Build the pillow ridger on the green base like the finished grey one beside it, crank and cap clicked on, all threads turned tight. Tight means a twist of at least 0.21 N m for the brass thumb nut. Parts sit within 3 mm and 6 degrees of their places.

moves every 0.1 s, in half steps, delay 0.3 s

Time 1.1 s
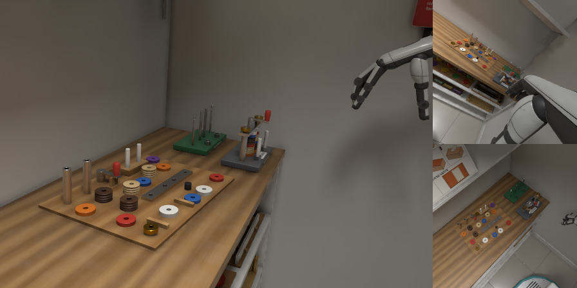C519 R613548486500600500409500543136t521485675i530648677m506649678r482650673l460647646e632459377

hold
Ri499500500m500498500
Ri497500500m500473498r500485502l500497502
Ri494500500m501437479r501441491l502469509
Ri493500499m502423446r502417458l509424494
Rm503446439r503431425l510414454
Rm502478458r502469435l506447436
R499500498m501496484l501487452
Rm500499491r501500492l499502479
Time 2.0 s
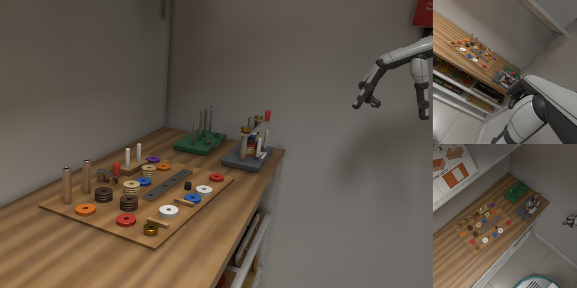C519 R613548486500600500409500543109t521484675i524647677m507583653r483588660l464607655e632459377

Ri500501500r501500497l501501493
R489498502500498500500t500506501i500496500l501500496
R470498505500492500500t500511501i500490500
R444496509500488500500t500513501i500488500m500500499
R423492512500484500500t500513500i500489499
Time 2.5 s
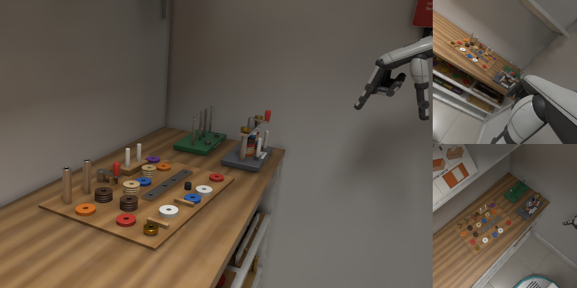C519 R613548486500600500409500543097t521484675i522643678m509562607r486557595l469555587e632459377

R407486509500480500500t500512500i500488500
R397480507500478500500t500512500i500488500
R396478503501478502500t500513500i500487499
R395476499501480502500t500512500i500488493
R397472492501480502500t500510499i500488486
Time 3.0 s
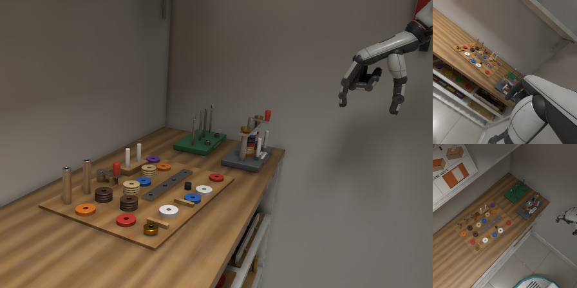C519 R593546489501600500404501528066t522505676i522624678m509562605r486557594l469555585e630460385

R397470489500480503500t500509494i501488481
R399470485501480504500t500510486i502489486
R401472480501480504500t501508483i502490493
R401470475500482503500t500503491i501492499
R401470472500482503500t501506491
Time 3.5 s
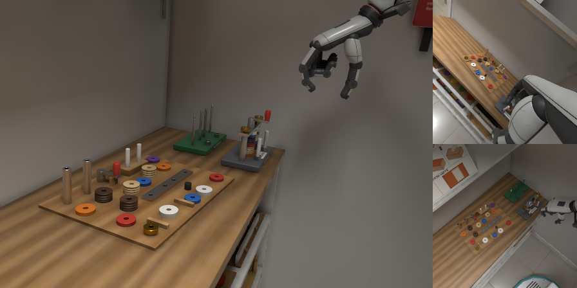C519 R565539487502600500400502509037t522523673i523601660m509562605r486557594l469555585e625461392

R401472469500480503500t501510495
R403474465500482503500t502511495
R404476459500482503500t499497502i500498499l501500499
R407480457500482503500t500504498i501491497m500500498r500501498l501501498
R407482451500482503500t500501499i500499499m500501500r500501500l500500499
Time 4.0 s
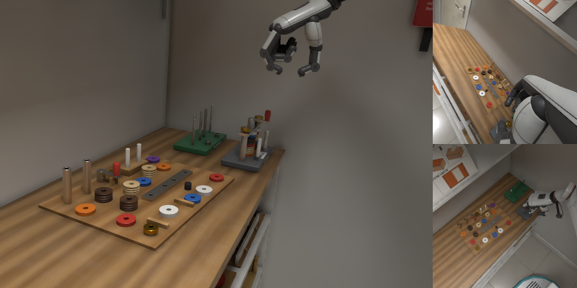C519 R537531480501600500401501490019t523536655i524592657m509561605r486557594l469555585e616464398

R411486450500482503500t501505497i500498499
R422490454500484503500t501503500i499504501l500500501
R439494460500488503500m500500501
R459496472500492503500
R476496481500494503500
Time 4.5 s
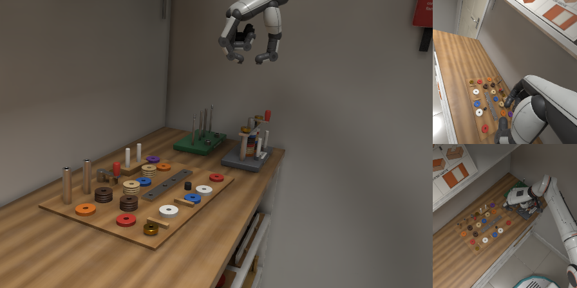C519 R513527469501600500403501474015t524540654i525590656m509562604r486557593l469555584e607467401

R489498491
hold
hold
hold
hold
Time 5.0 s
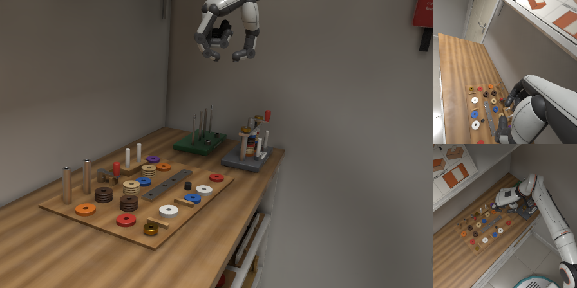C519 R502526462501600500406501466013t524542654i524592656m509562605r486558594l470556585e602470402

R503498497
R503496497
R504496499
hold
hold
hold
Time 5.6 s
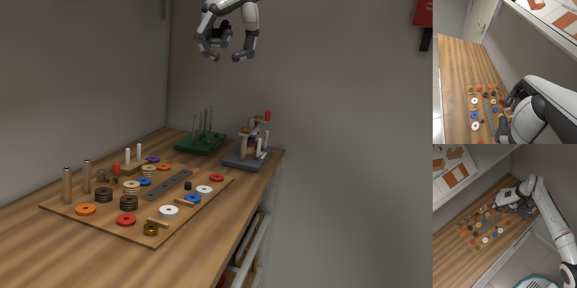C519 R502526461500600500406500467013t524542654i524592656m509562605r486558594l470556585e602469402

R502502499
R502512499e500514500
R502524499e500528500
R503536497e500538500
R503544497e500540500
R502550499e500542500
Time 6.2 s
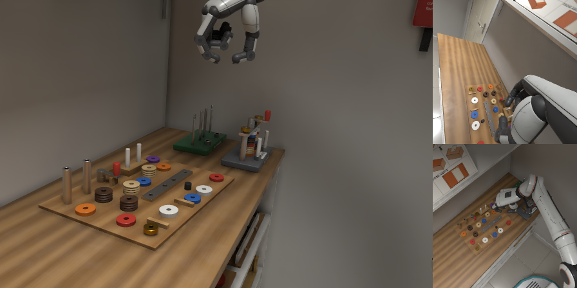C519 R502529462500600500406500467013t524542654i524592656m509562605r486558594l470556585e602472402

R502544499e500542500
R502542499e500542500
R502538499e500540500
R503538500e500540500
R502536499e500540500
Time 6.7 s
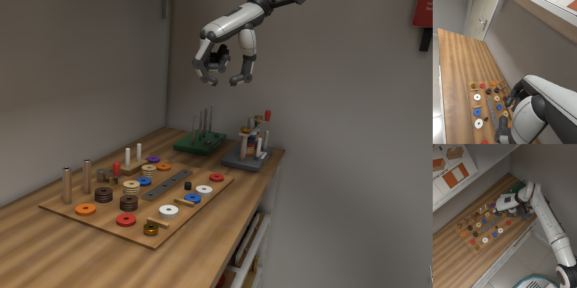C519 R502541461501600500406501467013t524542654i524592656m509562605r486558594l470556585e602482402

R502538499e500540500
R502536499e500540500
R503536497e500542500
R502538499e500542500
R502538499e498542501
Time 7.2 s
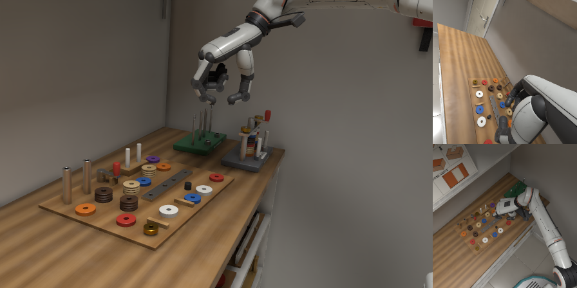C519 R502553461500600500406500467013t524542654i524592656m509562605r486558594l470556585e602495402

R503536500e498540501
R503534500e500540500
R502526499e498540501
R502516499e498528501
hold
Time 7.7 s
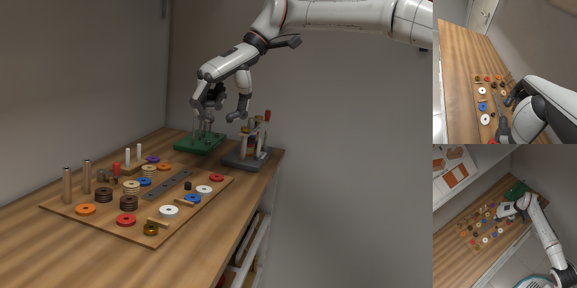C519 R502564462500600500406500467013t524542654i524592656m509562605r486558594l470556585e602506402

hold
hold
hold
hold
B501498500
B505492500
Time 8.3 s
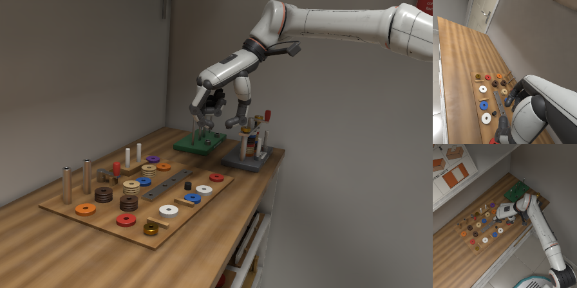C519 R502566462500600500406500467013t524542654i524592656m509562605r486558594l470556585e602509402

B512483500
B518472499
B524463499
B528457499
B531453499
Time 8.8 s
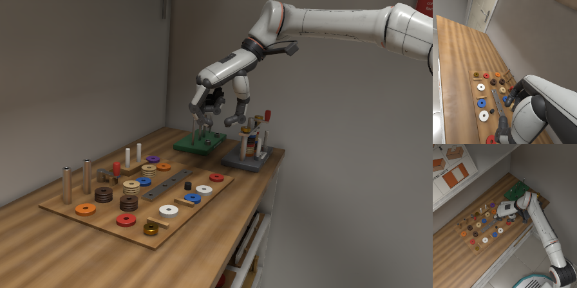C519 R501566469500600501406501467013t524542654i524592656m509562605r486558594l470556585e601509410

R502498499 B534449499
B535447499
B535447499
B533449499
B531452499
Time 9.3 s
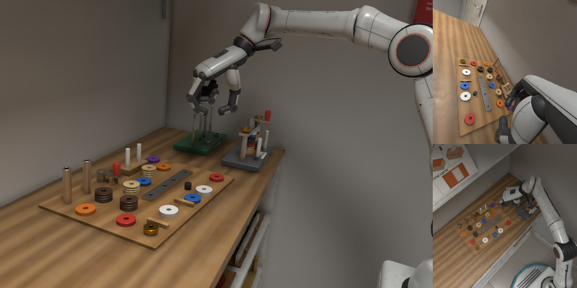C519 R498566498500600500406500467013t524542654i524592656m509562605r486558594l470556585e598509435

B528457499
B523465499
B518472500
B512482500
B505492500
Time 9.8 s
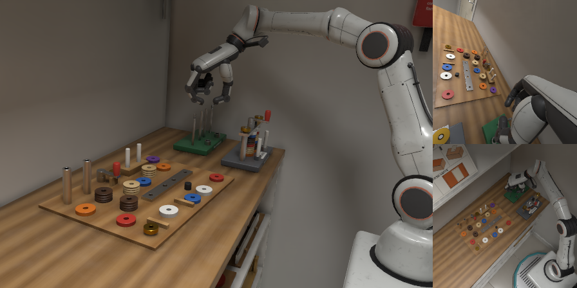C519 R494566533500600500405500467013t524542654i524592656m509562605r486558594l470556585e593509472

hold
hold
hold
hold
R484502503
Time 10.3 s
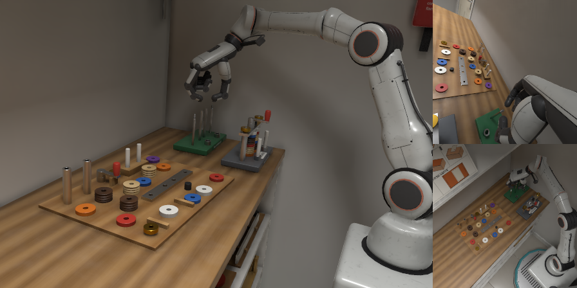C519 R493566538500600500405500467013t524542654i524592656m509562605r486558594l470556585e593509478

R467508508
R458524510
R463538509
R476548506500498503500
R489556502
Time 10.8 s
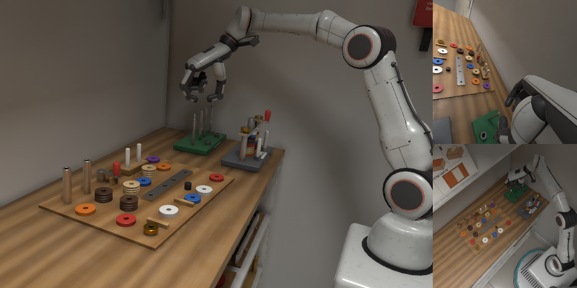C519 R488568539501600500405501467013t524542654i524592656m509562605r486558594l470556585e590511480

R499560499
R501560499
R501558499
R501556499
R501544499
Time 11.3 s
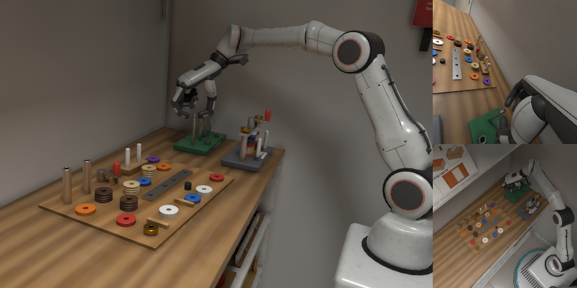C519 R483583540500600500406500466013t524542654i524592656m509562605r486558594l470556585e585515483

R501528499
R504512499
hold
R501498499
hold
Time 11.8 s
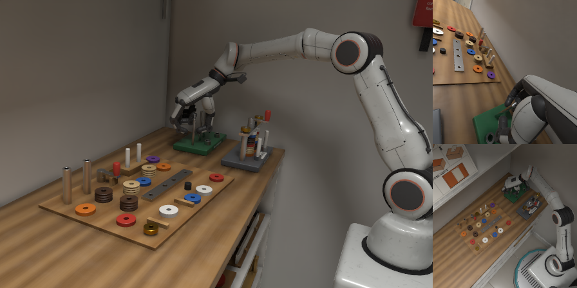C519 R483595540500600500406500467013t524542654i524592656m509562605r486558594l470556585e585516484

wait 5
Rt500504500i500495500
hold
Rt500504500i501495500
Rt500503500i501495500
Ri501495500
Rt500502500i500495500
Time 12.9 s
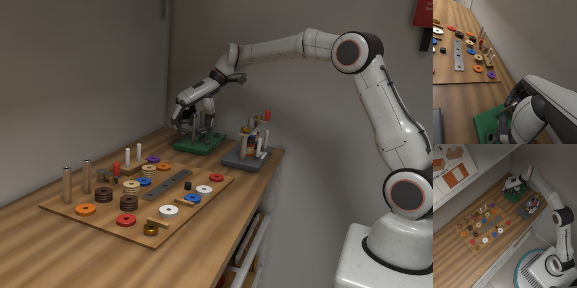C519 R483595540500600500406500467008t524545654i525588657m509562605r486558594l470556585e585515484

Rt500503500i500495500
Rt500503500i500495500
Rt500504500i501495500
Rt500504500i501494500
Rt500499500i500498500
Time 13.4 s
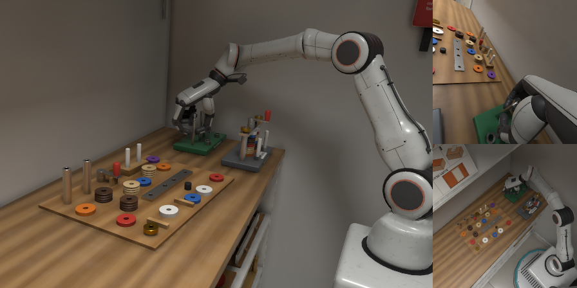C519 R483595540500600500406500467002t524549655i526582657m509562605r486558594l470556585e585515484

Rt500503498i500497497m500500499r500500499l500500499
Rt501507496i501493495m500500495r500500496l501500496
Rt502511495i502490494
R499496493t502510495m500500495r500500496l501501496
R497496481t502512495i502490495m500500496r499500496l501501496
R493496471t502513494i502489494m500500496r499500496
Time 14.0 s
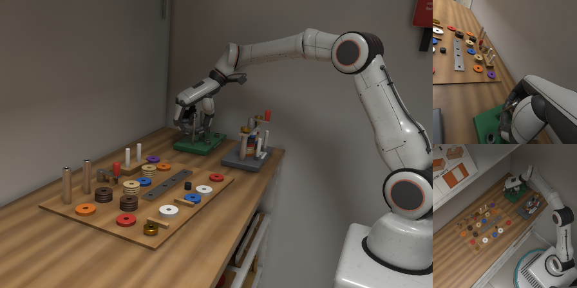C519 R483595540500600500406500467000t524552654i526576656m509562603r486558592l470556583e585516484

R488496462t504516493i502488493m500500496r500501496l500501497
R486498457i503488493m500500496r500501496l500501497
R484498452m500500496r500501496l500501497
R484500452t509520491m500500496r500501496l500501497
R486500454m500500496l500501497
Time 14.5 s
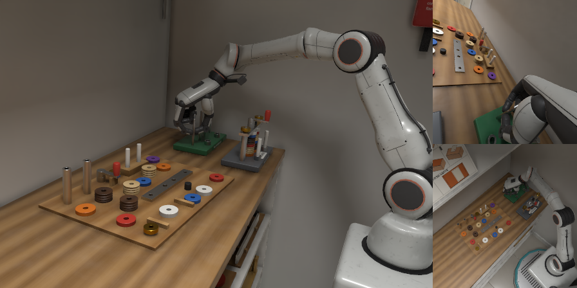C519 R482595538499600500406500467000t518549655i527572654m509562595r486558585l470557577e586514482

R490500461i502492495m500501496r499502498l500501498
hold
R493500477r499502499
hold
hold
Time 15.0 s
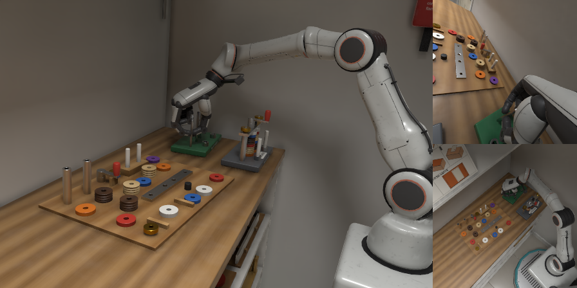C519 R481595533500600499406500466000t515546655i528569653m509564591r486559580l469559573e585513480

R494500481504496502500
R494500481504490502500
R493500483503486500500
R493500483501484501500
R491500481503484503500
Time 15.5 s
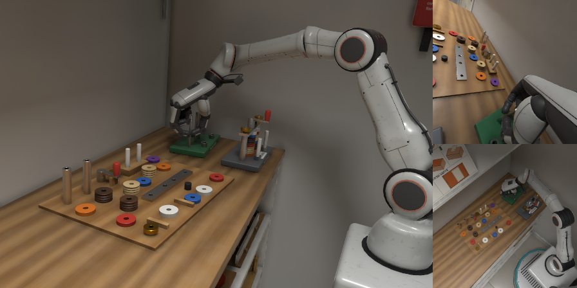C519 R480595531500600499406500465000t515546655i528568653m509565590r485561580l469559572e585513480

R490500480501484501500
R489500478503486500500
R489500478503490500500
R489500478
R490500480501498501500
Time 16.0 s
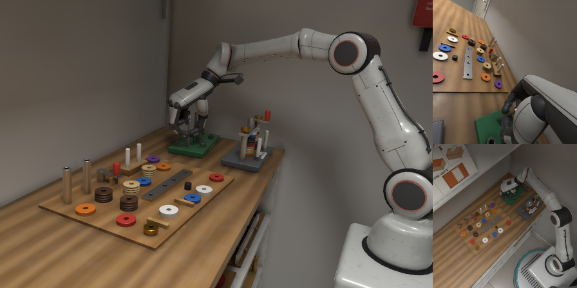C519 R479595529500600499413500451000t516546655i528569653m509564590r485561580l469559572e581517482

R490500480
hold
hold
hold
hold
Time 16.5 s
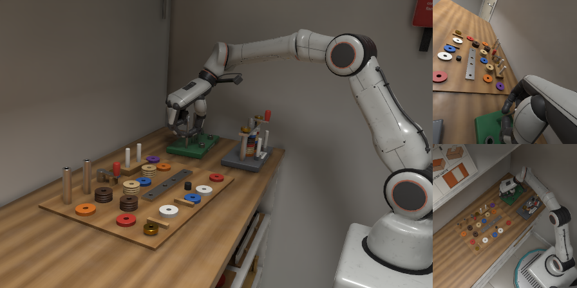C519 R478595528500600499415500448000t517546656i528568653m509564590r485561580l469559572e581517482

hold
R500500497
R502500509t507517493i501494496
R505500517t502506498i500498499
R506500522t500499500i500499500m500499500
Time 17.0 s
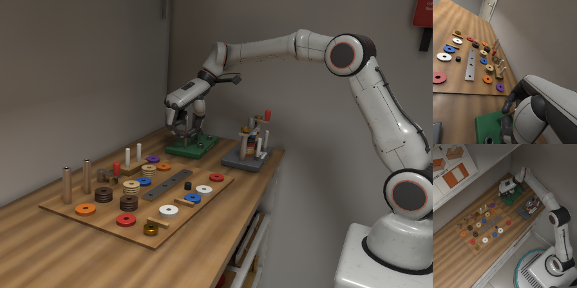C519 R477595527500600499415500448000t517546656i528569653m509564590r485561580l469559572e580517482

R506500516t498496500i500499499m500500501
Rt498495501
R505498509t499495500i500499499m500501500
R505494506t501495500i500504499m500500502r500499502l500499502
R504478504t504492499i498516499m500497505r500498506
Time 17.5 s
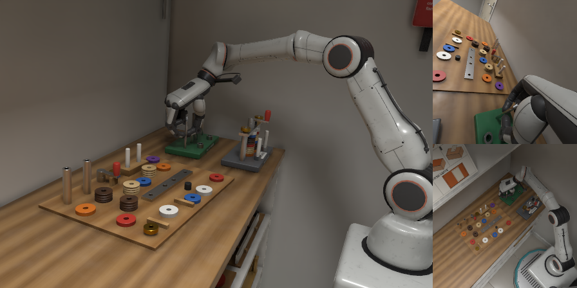C519 R477595529500600499415500448000t517547655i527573655m509564590r485561580l469559572e580518483

R504458502t505494500i498521500m500495508r500498505l501497507
R503432500t505498500i498515501m500499509r500498509l501499504
R501420499i499504502m500501509l501498507
R499426496t501495500i499504501r500499507l501499506
R494446484t498491505i499507501m500500504r500500503l501498504
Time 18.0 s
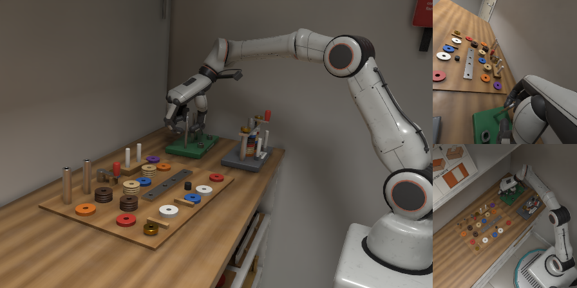C519 R478589531500600500415500448018t521537655i525592655m509560597r486558585l469557577e581517483

R484462458499506499500t500494503i499507501r500500502l501500502
R474470432500516500500t501499500
R468472413500524500500l500500501
R465476406500532500500t501501498l500500501
R463480407501536501500
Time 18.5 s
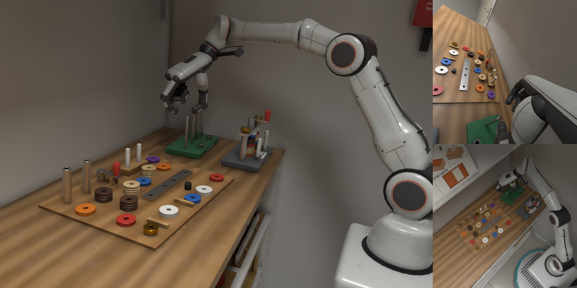C519 R475573524500600500413500451030t522530658i523601657m509561605r486557593l470555584e582514478

R466482410501536501500
R468486416501536501500
R469490420501536501500
R472490423501536501500
R472492426503536503500
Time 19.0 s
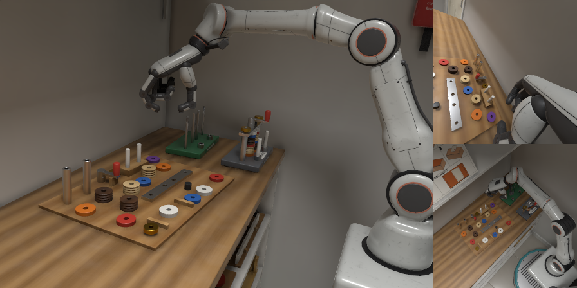C519 R466568502501600499403501477029t523531656i523601657m509561605r486557594l469555585e587507465

R472494426503536503500
R473496428500536503500
R474498429499534501500
R473500428500534500500
R472504426501536501500
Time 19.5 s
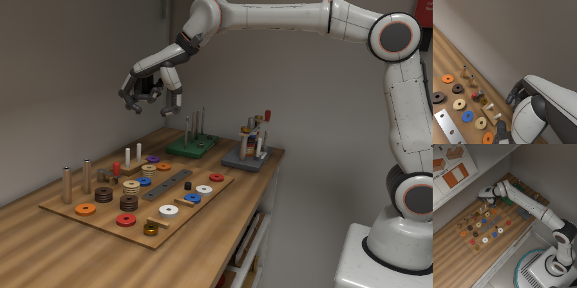C519 R458567480500600500401500513029t523531656i523601657m509561605r486557594l469555585e591504455

R472506426501538501500
R473508428500536500500
R470512427500536500500
R471518425500536500500
R471524422500536500500
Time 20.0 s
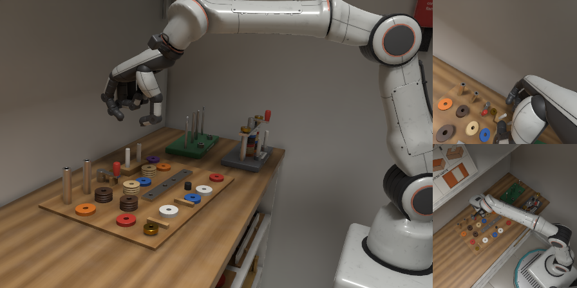C519 R450567460500600500411500546029t523531656i523601657m509561605r486557594l469555585e585506447

R471534422500536500500
R471546422501534499500
R473560428500532500500
R475570436499530499500
R484566461499520499500
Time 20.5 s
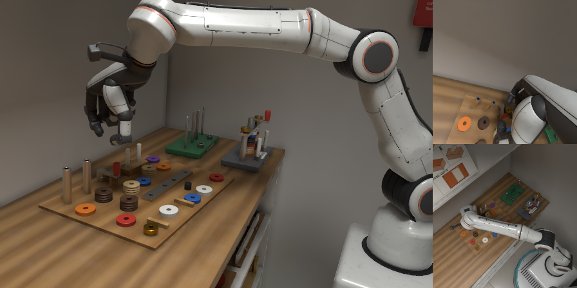C519 R441574439499600500432499574029t523531656i523601657m509561605r486557594l469555585e570516437

R493556480500510500500
R501534492
R503520497
R501508501
hold
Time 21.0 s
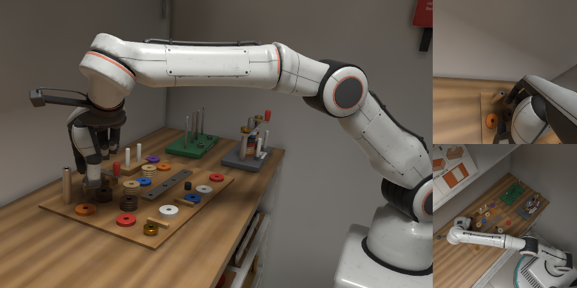C519 R435591425500600500451499587029t523531656i523601657m509561605r486557594l469555585e556531427

hold
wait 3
R504496502
hold
hold
hold
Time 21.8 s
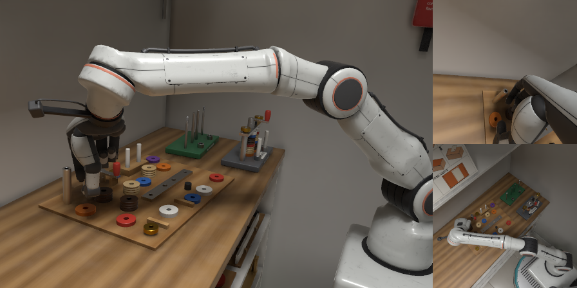C519 R435594424500600500451500587029t523531656i523601657m509561605r486557594l469555585e555531427

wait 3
R503510500
R506526500
R507540499
R507546496
R506546498
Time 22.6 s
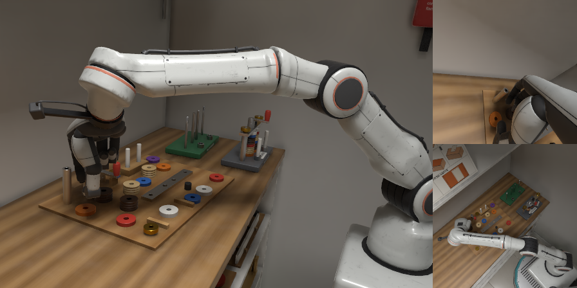C519 R435597424500600500451500587029t523531656i523601657m509561605r486557594l469555585e556530427

R503540500
R504528502
R504516502
R503514500499502499500
hold
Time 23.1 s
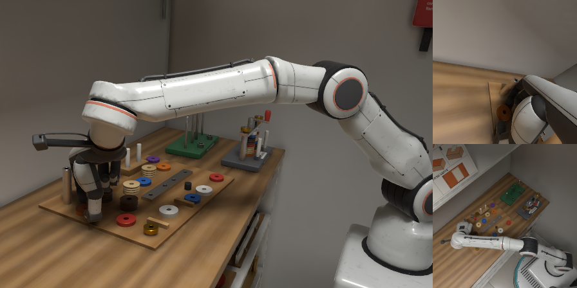C519 R436608424500600500451499587029t523531656i523601657m509561605r486557594l469555585e555531427

Ri500501501
Rt500500501
Rt500503500i500497501
Rt501505499i501495500
hold
Rt501505500i501495501
Rt501505500
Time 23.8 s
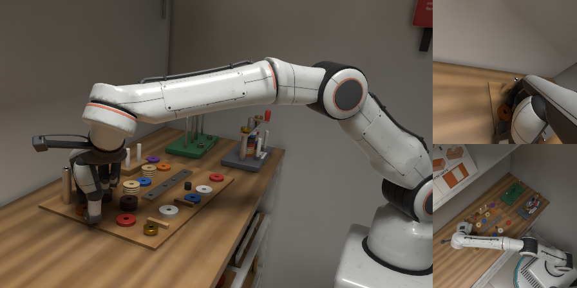C519 R436608424499600500452500588029t523531655i523601656m509561605r486557594l469555585e555531427

Ri500496501
Rt500499500i500500501
Rt500500499i500498500m500500499r500500499l501500499
Rt500503499i500496499m500499495r500500496l501501496
Rt500504499i500495499
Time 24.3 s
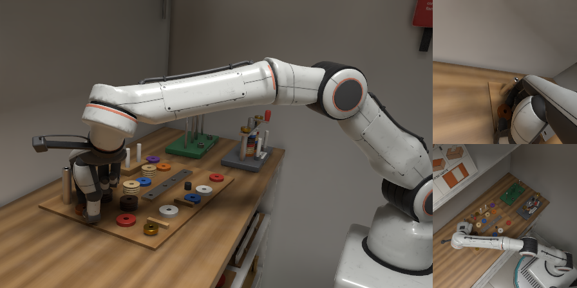C519 R435608424499600500452499588019t524538654i524596655m509561605r486557594l469555585e555531427

R507506499t500505500m500500495r500500496l501501496
R506490500m500500495r500500496l501501496
R506468500r500501496
R504432502t501505498i501495499m500500496r500501496l500501497
R504406504500498500500i501494499m500500496r500501496l500501497
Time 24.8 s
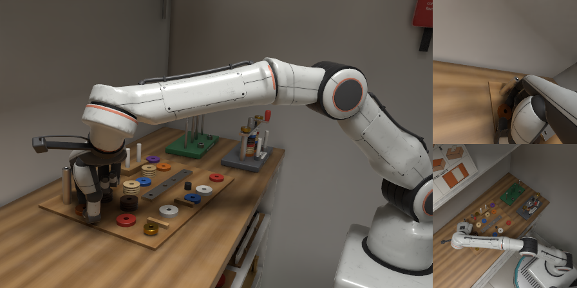C519 R436608424500600500452500588018t524538654i524595655m509561599r486557589l470556580e555531427

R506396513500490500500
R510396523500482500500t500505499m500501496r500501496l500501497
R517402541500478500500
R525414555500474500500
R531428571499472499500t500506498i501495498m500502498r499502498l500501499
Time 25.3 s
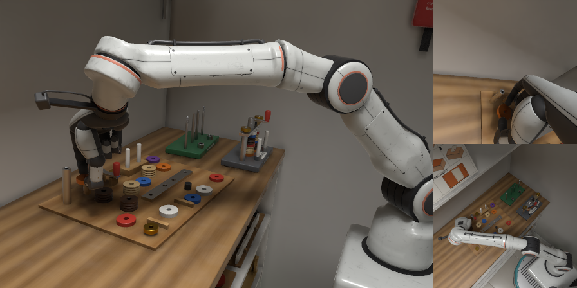C519 R437584426500600500446500584018t524538654i524594656m509561592r486558582l470558575e559526429

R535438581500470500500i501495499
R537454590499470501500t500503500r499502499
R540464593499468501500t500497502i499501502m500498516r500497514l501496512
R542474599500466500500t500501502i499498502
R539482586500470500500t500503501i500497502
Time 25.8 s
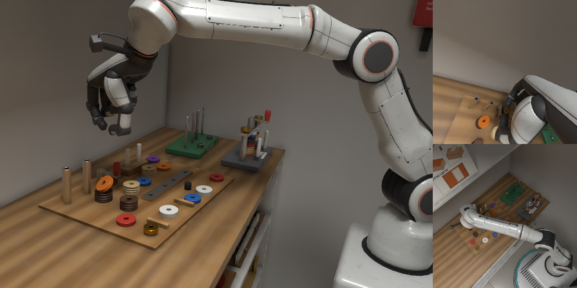C519 R444567444500600500427500568010t524545653i525588654m509564589r486560580l469560572e572514438

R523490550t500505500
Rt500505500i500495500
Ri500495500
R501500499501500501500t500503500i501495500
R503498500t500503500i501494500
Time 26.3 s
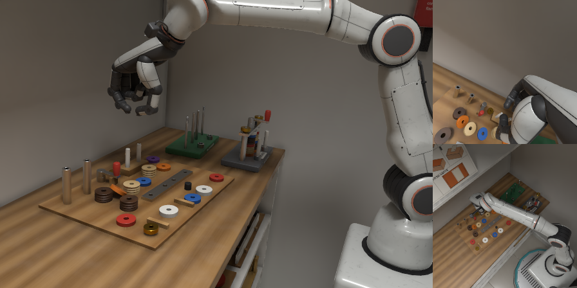C519 R451562463500600500413500549004t524548654i525585657m509561605r486557594l469556584e586506448

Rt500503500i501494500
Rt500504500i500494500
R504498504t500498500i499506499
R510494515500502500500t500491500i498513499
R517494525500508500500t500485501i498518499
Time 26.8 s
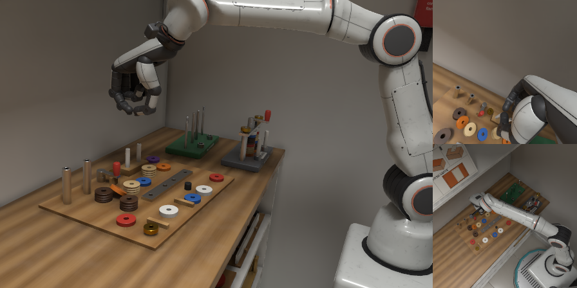C519 R451562463500600500413500549000t524553655i526576657m509561605r486557594l469556584e586506448

R526508536500518500500t499482502i498518500
R530524543500528500500t499486502i498513501
R529534544500532500500t499492500
R525538540500534500500
R522540534501536499500
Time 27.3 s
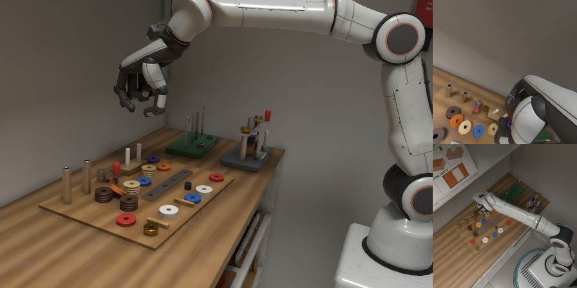C519 R455564469500600500418500557022t524536656i524597656m509562605r486557594l469556584e588505448

R521538530501534499500
R520540528501534499500
R518540527503534500500
R517542525501534499500
R517542525501536499500
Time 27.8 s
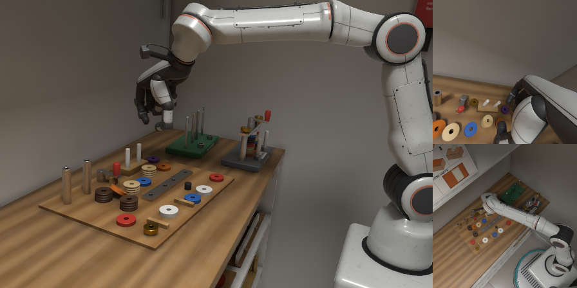C519 R461576480500600499444500583030t523531656i523602657m509562605r486557594l469556584e588505449

R517544525501536499500
R517546525501534499500
R517552525500532500500
R517552525500530500500
R514546519501524499500
